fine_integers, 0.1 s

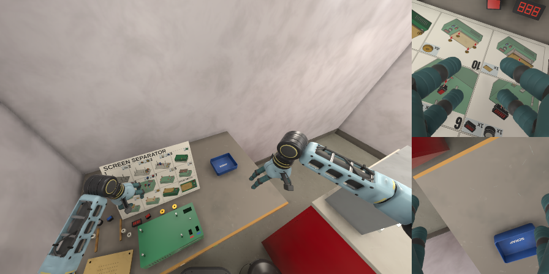R 418 -258 267, 0 0 -100, 0 100 0, 112, tips 19 -66 131, 19 66 131, -19 66 131, -19 -66 131. L 406 327 153, 24 -5 -97, -60 78 -19, 36, tips 19 26 131, 19 -26 131, -19 -26 131, -19 26 131. Base. Head 0 43. Camera 136 0 785, 73 0 -68, 0 -100 0
41827,-25763,26698,38,-31409,-4,11170,1857,-6593,13112,1857,6580,13117,-1857,6582,13116,-1857,-6581,13117,40550,32663,15321,-9698,27567,-1813,3558,1859,2591,13082,1857,-2587,13093,-1857,-2565,13083,-1857,2599,13128,0,0,0,-4,7514

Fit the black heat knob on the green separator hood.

41817,-25767,26697,36,-31422,12,11170,1857,-6583,13117,1857,6567,13123,-1857,6567,13123,-1857,-6567,13123,33655,42944,11761,-11813,27506,-404,3601,1859,2663,13118,1857,-2648,13129,-1857,-2532,13077,-1857,2593,13134,-4,1,-1,-6,7512
